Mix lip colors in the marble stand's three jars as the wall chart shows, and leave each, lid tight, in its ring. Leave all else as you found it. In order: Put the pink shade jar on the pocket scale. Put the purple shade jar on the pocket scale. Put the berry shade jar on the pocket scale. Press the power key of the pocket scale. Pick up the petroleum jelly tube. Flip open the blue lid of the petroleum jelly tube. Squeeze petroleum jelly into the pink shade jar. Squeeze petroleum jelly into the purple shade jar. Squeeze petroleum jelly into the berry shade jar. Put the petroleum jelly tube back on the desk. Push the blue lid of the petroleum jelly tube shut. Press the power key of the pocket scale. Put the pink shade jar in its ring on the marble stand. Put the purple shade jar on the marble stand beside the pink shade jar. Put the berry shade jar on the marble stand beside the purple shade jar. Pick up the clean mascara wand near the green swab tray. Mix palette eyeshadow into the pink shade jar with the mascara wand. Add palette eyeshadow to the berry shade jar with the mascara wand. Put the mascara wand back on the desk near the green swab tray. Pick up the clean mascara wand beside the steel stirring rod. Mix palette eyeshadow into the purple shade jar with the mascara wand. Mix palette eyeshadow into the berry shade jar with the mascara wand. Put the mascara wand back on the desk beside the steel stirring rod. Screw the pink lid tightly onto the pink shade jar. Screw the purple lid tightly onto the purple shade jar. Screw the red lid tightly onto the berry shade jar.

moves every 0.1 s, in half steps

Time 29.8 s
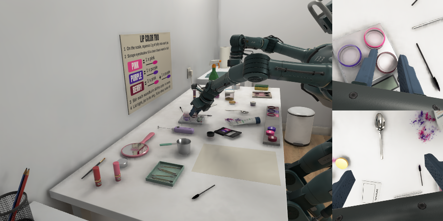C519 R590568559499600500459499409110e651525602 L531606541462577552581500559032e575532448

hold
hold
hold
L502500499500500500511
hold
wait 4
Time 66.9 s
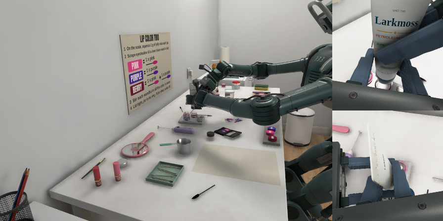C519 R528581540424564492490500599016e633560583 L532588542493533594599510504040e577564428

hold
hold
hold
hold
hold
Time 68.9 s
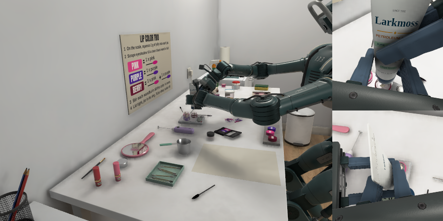C519 R528581540424564492490500599016e633560583 L532588542493533594599510504040e577564428

hold
hold
hold
hold
hold
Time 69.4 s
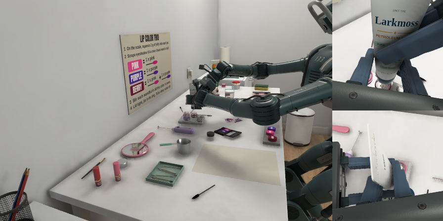C519 R528581540424564492490500599016e633560583 L532588542493533594599510504040e577564428

hold
hold
hold
hold
hold
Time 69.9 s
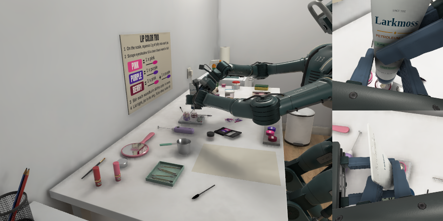C519 R528581540424564492490500599016e633560583 L532588542493533594599510504040e577564428

hold
hold
hold
hold
R500500500500500500516
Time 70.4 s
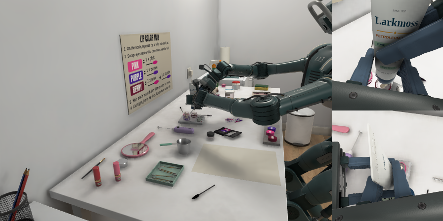C519 R528581540424564492490500599016e633560583 L532588542493533594599510504040e577564428

hold
hold
hold
hold
hold
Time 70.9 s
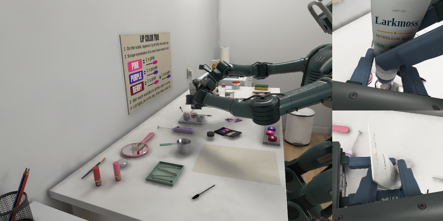C519 R528581540424564492490500599032e633560583 L532588542493533594599510504040e577564428

hold
hold
hold
hold
hold
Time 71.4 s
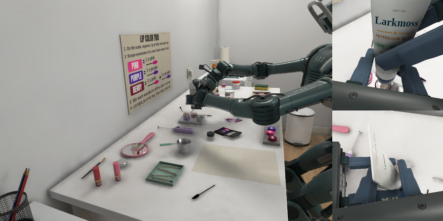C519 R528581540424564492490500599032e633560583 L532588542493533594599510504040e577564428

hold
hold
hold
hold
hold
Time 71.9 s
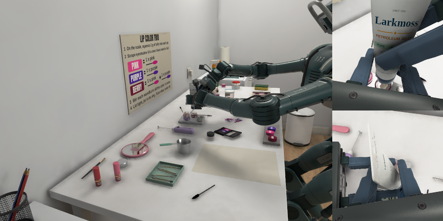C519 R528581540424564492490500599032e633560583 L532588542493533594599510504040e577564428

hold
hold
R513482501 L500490500
R528460503 L500482500
R544438504 L500476500
